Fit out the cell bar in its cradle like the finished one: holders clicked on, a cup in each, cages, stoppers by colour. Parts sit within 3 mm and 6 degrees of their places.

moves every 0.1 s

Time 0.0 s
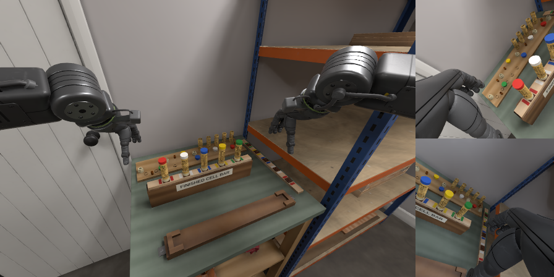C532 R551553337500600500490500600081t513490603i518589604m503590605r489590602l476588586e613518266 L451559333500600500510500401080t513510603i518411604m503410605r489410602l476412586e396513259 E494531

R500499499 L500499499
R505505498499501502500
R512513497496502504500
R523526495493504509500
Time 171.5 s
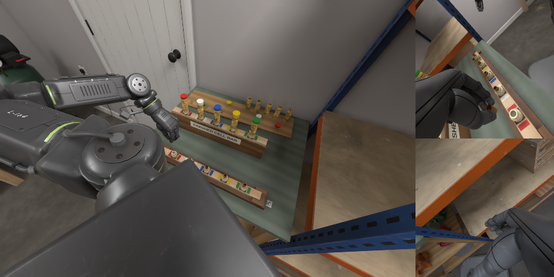C553 R594618195437548561574561528081t513490603i518589604m503590605r489590602l476588586e547566116 L468613335500600500413500550005t513471605i520453605m506454606r492465549l482466545e402544299 E553553

L498534488499510500500
L500525495
L500513499
hold
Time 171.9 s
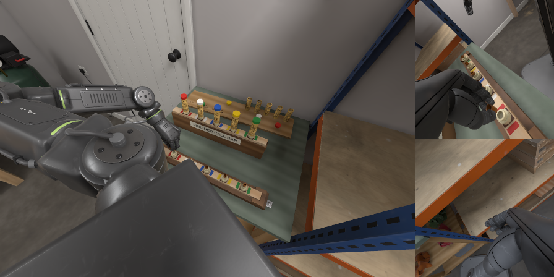C553 R594618195437548561574561528081t513490603i518589604m503590605r489590602l476588586e547566116 L467621332500600499417500555005t513471605i520453605m506454606r492465549l482466545e403545302 E553553

L500501500
hold
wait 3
L501500501i500503500r499499499
hold
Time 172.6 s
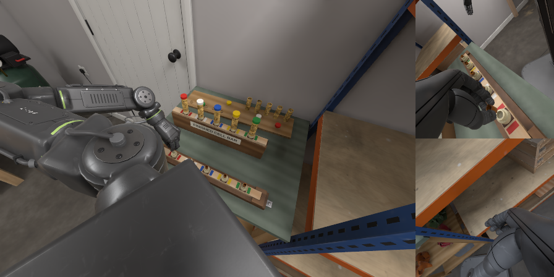C553 R594618195437548561574561528081t513490603i518589604m503590605r489590602l476588586e547566116 L467621333500600499417500555005t513471605i520453605m506454606r492465549l482466545e403545302 E553553

L501500501
hold
hold
L501508501
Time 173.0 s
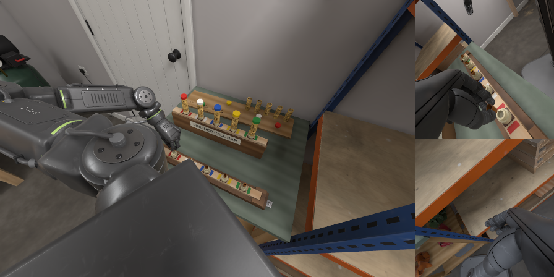C553 R594618195437548561574561528081t513490603i518589604m503590605r489590602l476588586e547566116 L468621333500600499417500555005t513471605i521453606m506454606r491465549l482466545e403545302 E553553

L502516502501500500500
L502517502e502507507
L501512501
L500508500
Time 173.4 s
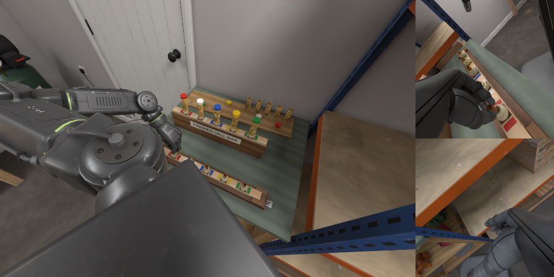C553 R594618195437548561574561528081t513490603i518589604m503590605r489590602l476588586e547566116 L468626333500600500417500555005t513471605i521453606m506454606r491465549l482466545e404547304 E553553

L500506499
hold
L500503500
Li498505498m499503500
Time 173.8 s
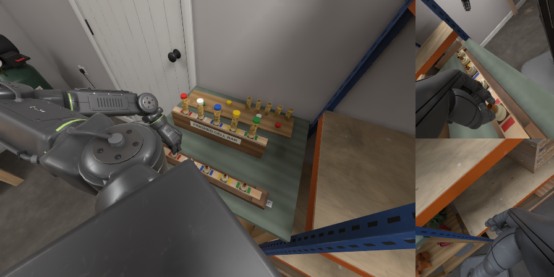C553 R594618195437548561574561528081t513490603i518589604m503590605r489590602l476588586e547566116 L468627333500600500417500555003t512469604i521451606m506457604r491465549l482466545e404547305 E553553

Lm500500501
hold
Lt502495498i499505498
Lt502496499r500500501
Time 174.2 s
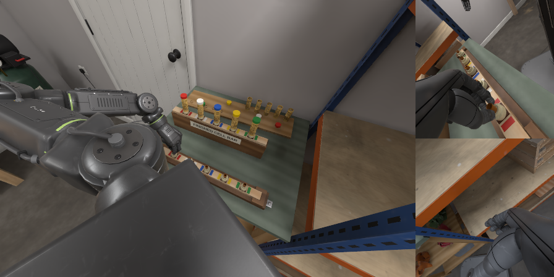C553 R594618195437548561574561528081t513490603i518589604m503590605r489590602l476588586e547566116 L468627333500600500417500555003t512469604i521451606m506456606r491465549l482466545e404547305 E553553

L500501500l500500501
L500502500t501497499i499504499
Lt500498500i500501500
Lt499500500i500499500m500499500r500500499l500500499
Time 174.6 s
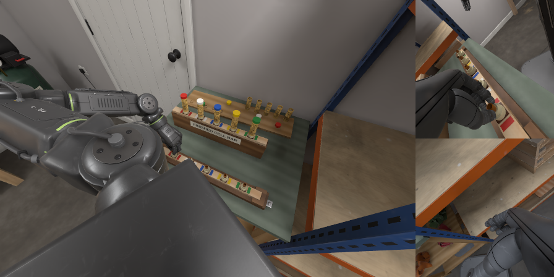C553 R594618195437548561574561528081t513490603i518589604m503590605r489590602l476588586e547566116 L468628333500600500417500555004t512470605i521451606m506456606r491465550l482466545e404547305 E553553

Lt500501500i500498500m500498500l500500499
Lt500502500i499498500m500497500
Lt500502500i499497500m500497500
Lt500505500i500495500m500494500r500500501l501500501
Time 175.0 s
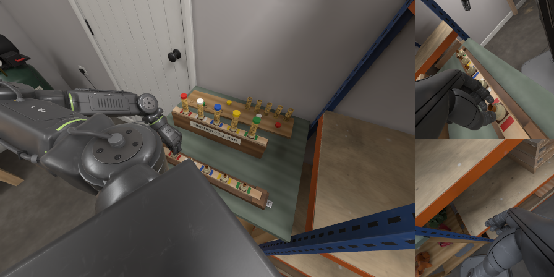C553 R594618195437548561574561528081t513490603i518589604m503590605r489590602l476588586e547566116 L468628333500600500417500555009t512472605i520448606m506453606r491465549l481466544e404547305 E553553

Lt500503500i500497500m500493500r500502502l500500501
Li500499499r500502503
Lt501500500r500502503l501502503
L501499500
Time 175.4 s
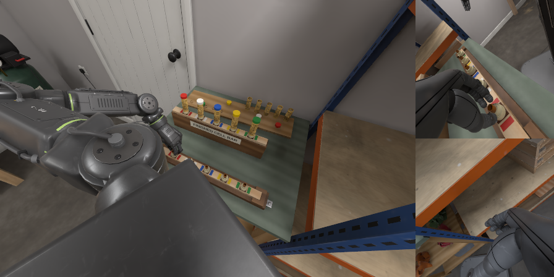C553 R594618195437548561574561528081t513490603i518589604m503590605r489590602l476588586e547566116 L468628333500600500417500555016t512475605i520446605m506446606r491467552l482467547e404547305 E553553

L500490500r500500502
L502479500r500500502l500500502
L512466502
L525460503
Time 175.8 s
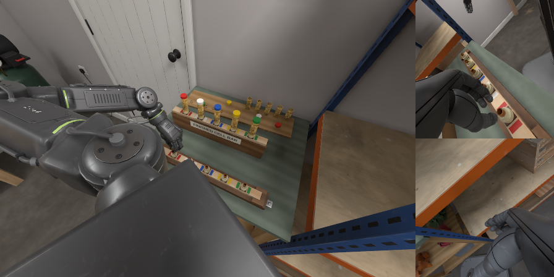C553 R594618195437548561574561528081t513490603i518589604m503590605r489590602l476588586e547566116 L470620334500600501417499555016t513475605i520446605m506446606r492467554l482468549e404546304 E553553

L540464506r500499501l500500501
L549473507
L548483507r500499501
L539490506
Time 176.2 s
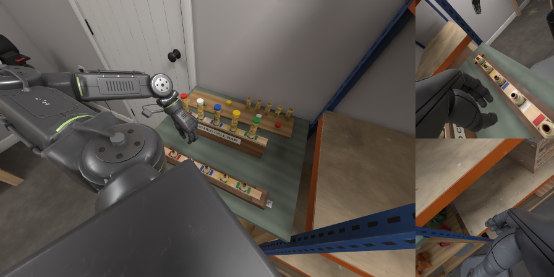C553 R594618195437548561574561528081t513490603i518589604m503590605r489590602l476588586e547566116 L485611336499600500417499555016t513475605i520446605m506446606r492466555l482468550e408545312 E553553

L524495503
hold
hold
hold
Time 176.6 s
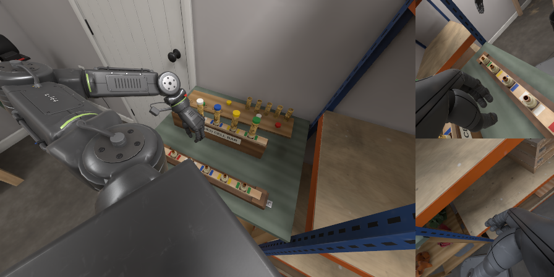C553 R594618195437548561574561528081t513490603i518589604m503590605r489590602l476588586e547566116 L489610336500600500417500555016t513475605i520446605m506446606r492466555l482468550e411545317 E553553

hold
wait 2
L500489500e496503496
L499477500
L499459500
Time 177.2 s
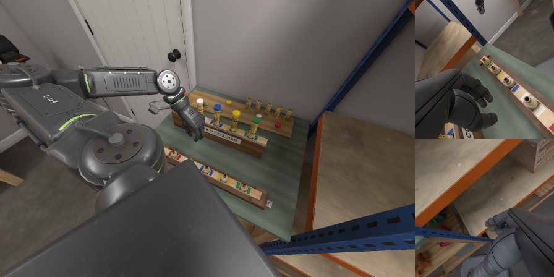C553 R594618195437548561574561528081t513490603i518589604m503590605r489590602l476588586e547566116 L489608336500600500417500555016t513475605i520446605m506446606r492466555l482468550e410546316 E553553

L499448500
L500441500e497490494
L500441500e499481497
L500449500e501478499
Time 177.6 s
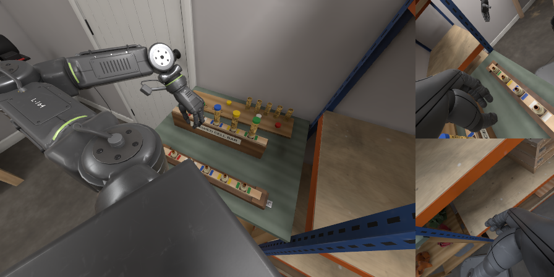C553 R594618195437548561574561528081t513490603i518589604m503590605r489590602l476588586e547566116 L489589337500600501417499555016t513475605i520446605m506446606r492466555l482468550e409543314 E553553

L500459499e501480499
L500475499e500489499
Le501493500
hold
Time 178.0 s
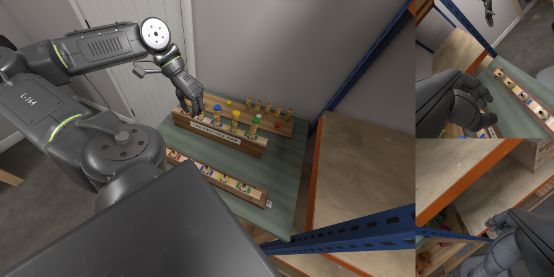C553 R594618195437548561574561528081t513490603i518589604m503590605r489590602l476588586e547566116 L489578336500600501417499555016t513475605i520446605m506446606r492466555l482468550e409539313 E553553

hold
hold
hold
L502500503500499500500
L506500511501497501500
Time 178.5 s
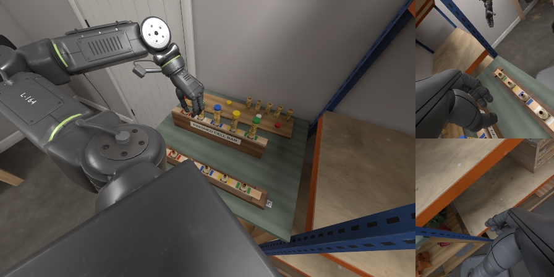C553 R594618195437548561574561528081t513490603i518589604m503590605r489590602l476588586e547566116 L489579337500600500416500555016t513475605i520446605m506446606r492466555l482468550e409538314 E553553

L513501523502494502500e513506520
L522501536503491503500e520508530
L533501547504488503500e528513539
L545501556505484503500e539512546
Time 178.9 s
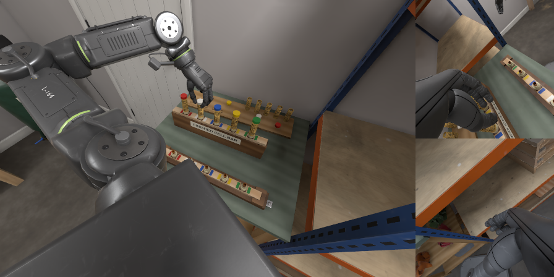C553 R594618195437548561574561528081t513490603i518589604m503590605r489590602l476588586e547566116 L497579349496600503411495545016t513475605i520446605m506446606r492466555l482468550e415540322 E553553

L557500562505480502500e550514551
L570499565505477501500
L581497563505474500500
L591497558504472499500
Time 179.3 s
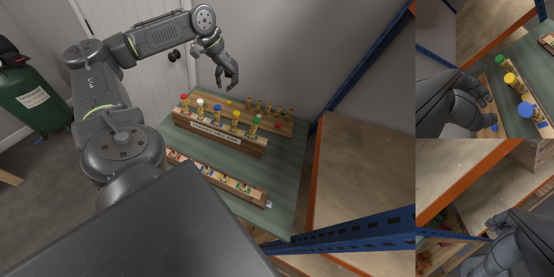C553 R594618195437548561574561528081t513490603i518589604m503590605r489590602l476588586e547566116 L520579371493600505402492520016t513475605i520446605m506446606r492466555l482468550e434545340 E553553

L597496549503471498500
L601496539502471496500
L601496528501471496500
L597497517500473495500
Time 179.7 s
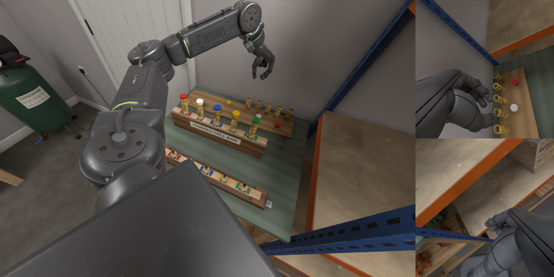C553 R594618195437548561574562528081t513490603i518589604m503590605r489590602l476588586e546566115 L554578385493600503401494487016t513475605i520446605m506446606r492466555l482468550e465550350 E553553

L590497506500475495500
L580498498500478495500e573502493
L568498493500481495500e562504489
L554499491500485496500
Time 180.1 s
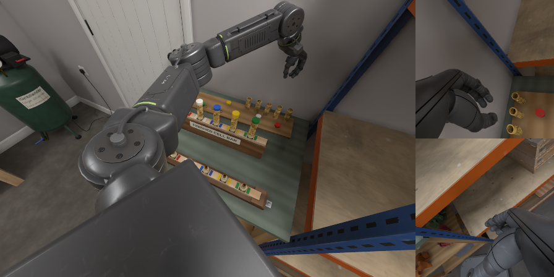C553 R594618195437548561574562528081t513490603i518589604m503590605r489590602l476588586e546566116 L581578385498600500407498463016t513475605i520446605m506446606r492466555l482468550e491551349 E553553

L539500492500489497500
L524500494500493498500
hold
hold
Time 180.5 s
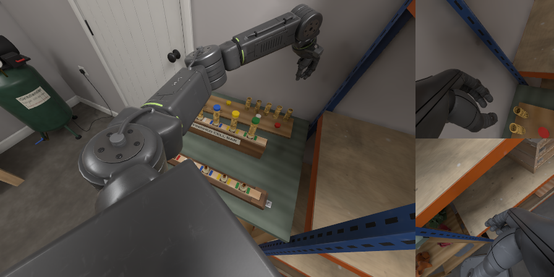C553 R594619195437548561574562528081t513490603i518589604m503590605r489590602l476588586e546566116 L589578383499600499411499455016t513475605i520446605m506446606r492466555l482468550e501551346 E553553

hold
L499499500
hold
B501499500
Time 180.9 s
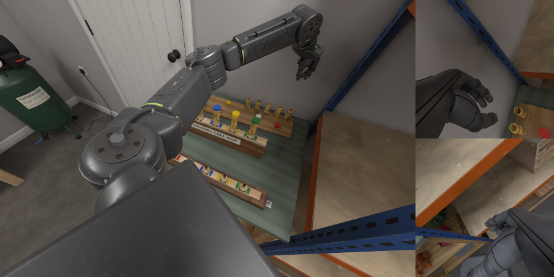C553 R594618195437548561574562528081t513490603i518589604m503590605r489590602l476588586e546566116 L590578383500600500411500455016t513475605i520446605m506446606r492466555l482468550e501551346 E553553

B505491504
B511479510
B517468515
B518465516
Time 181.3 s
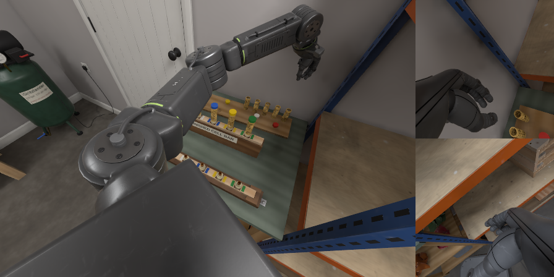C553 R594618194437548561574561528081t513490603i518589604m503590605r489590602l476588586e545566116 L590578383500600500411500455016t513475605i520446605m506446606r492466555l482468550e501551346 E553553

B514472512
hold
hold
hold
